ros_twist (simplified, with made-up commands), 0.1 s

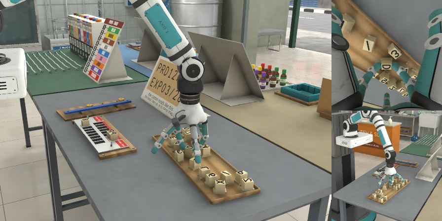R 615 -126 46, 0 0 -100, 19 98 0, 155, tips 0 -119 127, 112 -36 129, 12 16 148, -69 95 130, -21 -7 148. Base. Camera 197 -1053 530, 33 88 -34, 94 -34 0

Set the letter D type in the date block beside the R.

twist: {linear: {x: -0.009, y: 0.013, z: 0.128}, angular: {x: 0.00, y: 0.00, z: 0.00}}
gripper: {position: 0.153}
thumb: {thumb_x: 0.000, thumb_y: 0.000, thumb_z: 0.000}
index: {index_x: 0.000, index_y: 0.000, index_z: 0.000}
middle: {middle_x: 0.000, middle_y: 0.000, middle_z: 0.000}
ring: {ring_x: 0.000, ring_y: 0.000, ring_z: 0.000}
little: {little_x: 0.000, little_y: 0.000, little_z: 0.000}
cmd_vel: {linear: {x: 0.000, y: 0.000}, angular: {z: 0.00}}
